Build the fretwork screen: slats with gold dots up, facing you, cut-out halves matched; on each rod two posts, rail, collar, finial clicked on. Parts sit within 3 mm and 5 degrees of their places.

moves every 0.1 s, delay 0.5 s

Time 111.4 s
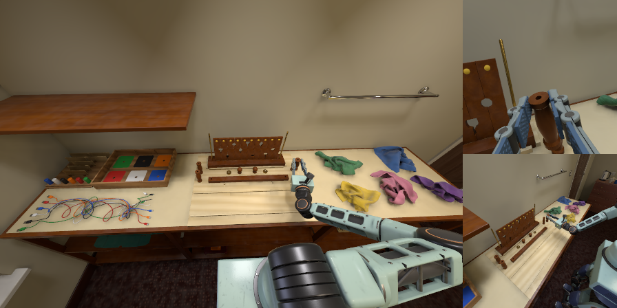C545 R585662393528502596595485472029e615613276

R496455523489501513500
R500457522494492510500
R503461521499483507500
R504467518503478505500
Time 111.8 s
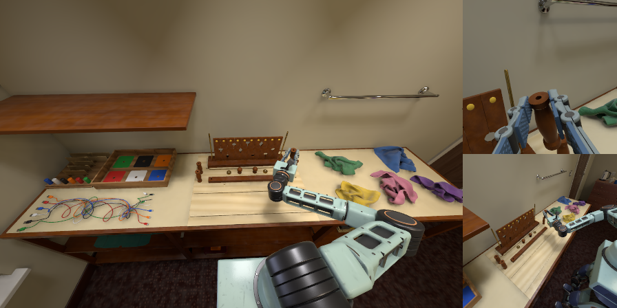C545 R576644399555510583583487446029e608618293

R505474515505476502500
R505479514506476501500
R505483512506477500500
R505486516506479500500
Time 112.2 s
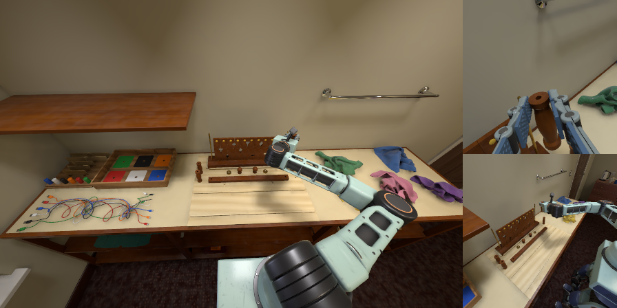C545 R575625409549531581586494450029e610608294

R504491521505482501500
R503497524503488500500
R502504523502495500500
R500507516501499500500
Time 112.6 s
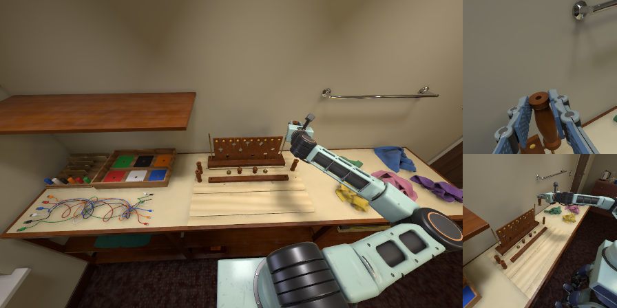C545 R577614416518527595598500481029e616603276

hold
hold
hold
R500501500
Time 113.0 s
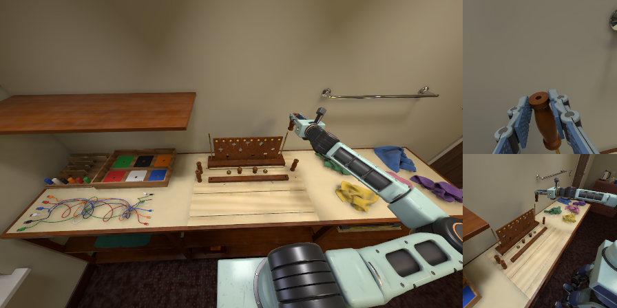C545 R578610425496521598600500504029e616600277

hold
R500502500
R500508500
R500513500e499515499
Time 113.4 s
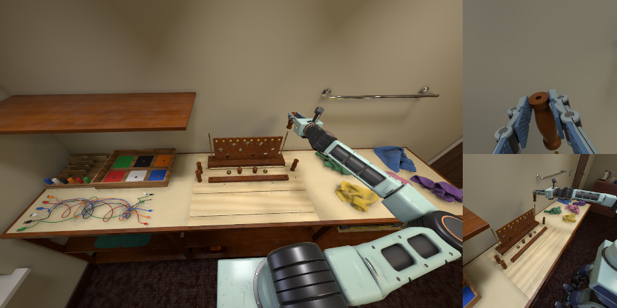C545 R578611428496521598600500504029e616601278

R500514500e498515501
R500511500e499511499
R500510500e499510499
R501509500
